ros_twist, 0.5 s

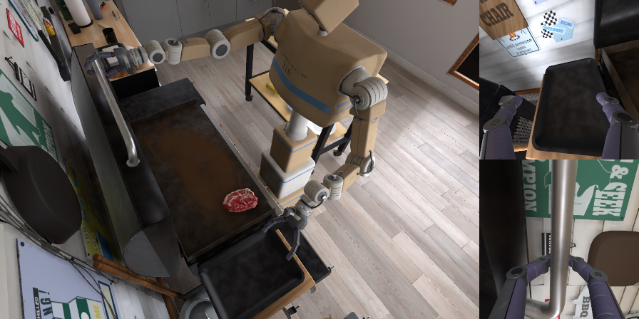R 818 -288 1497, 100 -1 4, -4 0 100, 7, tips 0 -13 146, 0 11 147. L 489 474 1114, 80 22 -56, 7 -96 -27, 121, tips 0 69 146, 0 -69 147. Camera 764 653 2056, -30 -49 -82, -86 51 1

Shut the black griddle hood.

right_twist: {linear: {x: 0.000, y: 0.000, z: 0.000}, angular: {x: 0.00, y: 0.00, z: 0.00}}
right_gripper: {position: 0.001}
right_thumb: {thumb_x: 0.000, thumb_y: 0.013, thumb_z: -0.003}
right_index: {index_x: 0.000, index_y: -0.017, index_z: -0.006}
left_twist: {linear: {x: 0.000, y: 0.000, z: 0.000}, angular: {x: 0.00, y: 0.00, z: 0.00}}
left_gripper: {position: 0.121}
left_thumb: {thumb_x: 0.000, thumb_y: 0.000, thumb_z: 0.000}
left_index: {index_x: 0.000, index_y: 0.000, index_z: 0.000}
